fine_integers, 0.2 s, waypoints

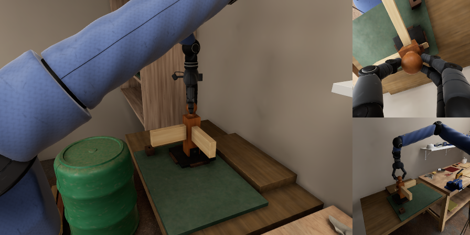R 814 25 260, 0 -1 -100, 75 66 -1, 42, tips 0 -33 176, 15 32 178, -15 32 178. Base. Camera 104 -659 606, 62 69 -38, 74 -68 -2
81411,2477,25992,12889,28610,-166,4236,0,-3298,17614,1517,3173,17760,-1517,3203,17771,0,0,0

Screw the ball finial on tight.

81464,2430,25979,12870,28645,-206,2876,0,-3202,17614,1517,3067,17759,-1517,3102,17770,5,-7,-5
